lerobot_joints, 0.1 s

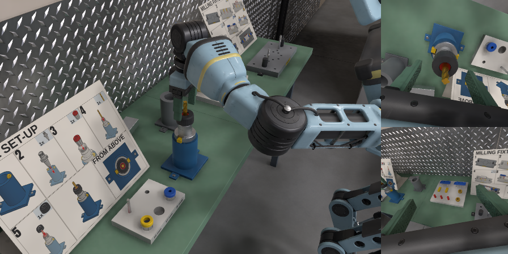R joints 56 101 25 136 -77 57 35, 401 -282 424, 83 38 -40, 41 -91 -1, 110. L joints 128 47 -79 76 -90 106 -147, 594 361 208, 5 1 -100, -7 100 1, 80. Torso joints 367. Base. Camera 198 1066 739, 38 -71 -59, -88 -48 1
{"right_j1.pos": 56.0, "right_j2.pos": 100.9, "right_j3.pos": 25.3, "right_j4.pos": 135.6, "right_j5.pos": -77.5, "right_j6.pos": 57.3, "right_j7.pos": 35.3, "right_grip.pos": 100, "left_j1.pos": 128.4, "left_j2.pos": 47.2, "left_j3.pos": -79.0, "left_j4.pos": 75.9, "left_j5.pos": -90.4, "left_j6.pos": 106.0, "left_j7.pos": -147.2, "left_grip.pos": 73, "t1.pos": 367.2, "forward.pos": 0.0, "left.pos": 0.0, "turn_left.pos": 0.0}

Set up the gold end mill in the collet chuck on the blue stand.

{"right_j1.pos": 56.0, "right_j2.pos": 100.9, "right_j3.pos": 25.2, "right_j4.pos": 135.7, "right_j5.pos": -77.6, "right_j6.pos": 57.4, "right_j7.pos": 35.4, "right_grip.pos": 100, "left_j1.pos": 131.6, "left_j2.pos": 49.8, "left_j3.pos": -77.9, "left_j4.pos": 81.8, "left_j5.pos": -92.1, "left_j6.pos": 104.8, "left_j7.pos": -144.5, "left_grip.pos": 73, "t1.pos": 367.5, "forward.pos": 0.0, "left.pos": 0.2, "turn_left.pos": 0.0}
